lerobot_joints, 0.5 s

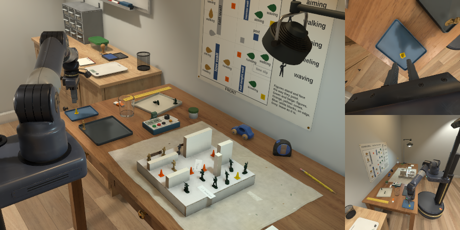R joints -59 83 27 -1 71 92, 403 569 81, 0 -1 -100, -55 -84 1, 24. Torso joints 566. Base. Camera -243 -1059 861, 54 71 -45, 80 -60 2
{"j1.pos": -59.0, "j2.pos": 82.8, "j3.pos": 26.8, "j4.pos": -0.5, "j5.pos": 70.8, "j6.pos": 92.4, "grip.pos": 22, "t1.pos": 565.9, "forward.pos": 0.0, "left.pos": 0.0, "turn_left.pos": 0.0}

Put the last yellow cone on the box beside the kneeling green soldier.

{"j1.pos": -59.0, "j2.pos": 85.6, "j3.pos": 25.6, "j4.pos": -0.5, "j5.pos": 69.1, "j6.pos": 92.3, "grip.pos": 18, "t1.pos": 565.8, "forward.pos": -0.1, "left.pos": 0.0, "turn_left.pos": 0.0}
